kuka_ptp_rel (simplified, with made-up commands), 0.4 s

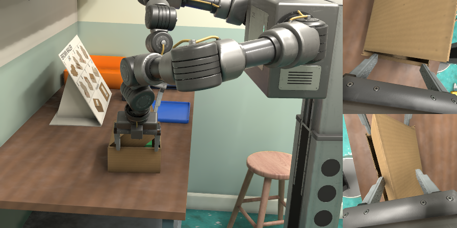R joints 102 7 -105 112 -62 -11 104, 477 14 161, 24 25 -94, 97 -4 23, 72. L joints 87 39 -102 106 -53 6 63, 494 158 90, -2 -44 -90, -100 5 0, 99. Torso joints 742. Base. Camera 521 1539 653, -8 -94 -32, -100 8 4

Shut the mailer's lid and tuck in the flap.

R: PTP_REL {A1 -4.08, A2 -0.72, A3 -2.75, A4 0.03, A5 2.17, A6 -3.11, A7 -0.11}
R: GRIP(71.9)
L: PTP_REL {A1 -0.14, A2 -0.18, A3 -0.04, A4 -0.08, A5 0.08, A6 -0.19, A7 0.03}
L: GRIP(99.9)
SET_torso({t1 1.5})
